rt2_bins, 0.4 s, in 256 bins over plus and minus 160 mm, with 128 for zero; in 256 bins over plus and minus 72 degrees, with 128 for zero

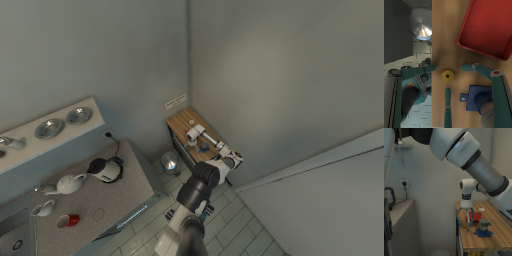R 268 -485 14, 0 0 -100, -74 -67 0, 67, tips 0 -40 199, 34 20 200, -35 20 199. Base. Camera 7 -70 1197, 28 -44 -85, -85 -53 0

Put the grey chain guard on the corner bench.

0 127 128 161 127 128 127 157 128 128 128 128 128 128 128 128 128 128 128 128
